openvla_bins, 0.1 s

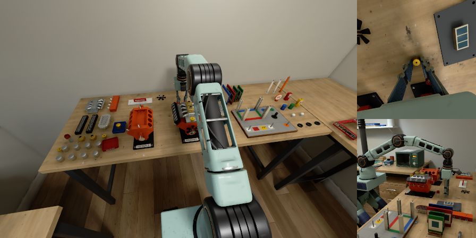R 22 -102 899, 0 71 70, 99 -11 11, 27. Base. Camera 1392, 0 -70 -71

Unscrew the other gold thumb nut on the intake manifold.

128 127 128 128 128 128 64 128 128 128
